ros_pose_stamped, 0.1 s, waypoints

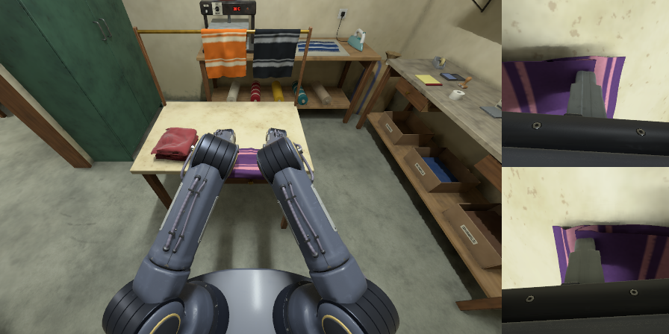R 711 -100 818, 44 0 -90, -90 0 -44, 0. L 708 100 818, 44 0 -90, 90 0 44, 0. Base. Head 0 50. Camera 50 0 1509, 64 0 -77, 0 -100 0
right_pose: {position: {x: 0.7111, y: -0.1002, z: 0.8181}, orientation: {x: -0.687, y: 0.690, z: -0.161, w: 0.160}}
right_gripper: {position: 0.0000}
left_pose: {position: {x: 0.7075, y: 0.1001, z: 0.8182}, orientation: {x: 0.690, y: 0.688, z: 0.161, w: 0.160}}
left_gripper: {position: 0.0000}
base: {forward: 0.0000, left: 0.0000, turn_left: 0.000}
head: {pan: 0.000, tilt: 0.872}

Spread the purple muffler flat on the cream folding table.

right_pose: {position: {x: 0.7403, y: -0.1003, z: 0.8151}, orientation: {x: -0.688, y: 0.692, z: -0.153, w: 0.154}}
left_pose: {position: {x: 0.7375, y: 0.1011, z: 0.8142}, orientation: {x: 0.691, y: 0.689, z: 0.154, w: 0.156}}
base: {forward: -0.0005, left: -0.0002, turn_left: 0.000}
head: {pan: 0.002, tilt: 0.871}
